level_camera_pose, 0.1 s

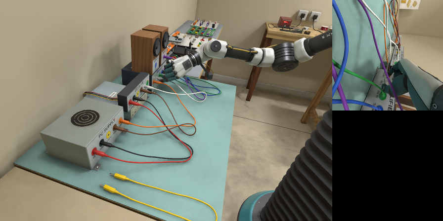R 13 410 800, -80 56 23, -32 -7 -94, 9, tips 15 30 124, 15 64 126, 6 44 71, -10 40 64, -22 39 56. Base. Camera 464, 4 59 81, 100 -6 0
R503603450420556523468493406009t500500500i500500500m500500500r500500500l500500500 B500500500

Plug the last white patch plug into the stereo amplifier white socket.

Rt500499499i499500500m500500503r500500502l501500503
